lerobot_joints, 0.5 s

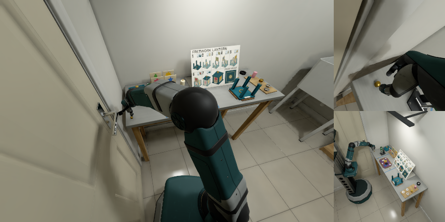R joints -49 29 96 18 0, 459 480 56, 0 0 -100, 66 75 0, 15, tips 15 25 124, 15 68 125, 6 43 75. Torso joints 473. Base. Head 8 49. Camera 17 183 622, 65 9 -75, 13 -99 0
{"j1.pos": -48.8, "j2.pos": 29.1, "j3.pos": 95.6, "j4.pos": 18.4, "j5.pos": 0.2, "grip.pos": 16, "thumb_x.pos": 14.8, "thumb_y.pos": 25.4, "thumb_z.pos": 124.0, "index_x.pos": 15.1, "index_y.pos": 68.0, "index_z.pos": 125.4, "middle_x.pos": 6.1, "middle_y.pos": 43.4, "middle_z.pos": 74.6, "t1.pos": 473.5, "forward.pos": 0.0, "left.pos": 0.0, "turn_left.pos": 0.0, "pan.pos": 7.6, "tilt.pos": 49.0}

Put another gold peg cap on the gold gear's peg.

{"j1.pos": -48.8, "j2.pos": 31.1, "j3.pos": 97.0, "j4.pos": 15.0, "j5.pos": 0.2, "grip.pos": 11, "thumb_x.pos": 14.8, "thumb_y.pos": 28.4, "thumb_z.pos": 124.0, "index_x.pos": 15.2, "index_y.pos": 64.6, "index_z.pos": 125.4, "middle_x.pos": 6.1, "middle_y.pos": 43.4, "middle_z.pos": 73.6, "t1.pos": 473.5, "forward.pos": 0.0, "left.pos": 0.0, "turn_left.pos": 0.0, "pan.pos": 7.6, "tilt.pos": 49.0}
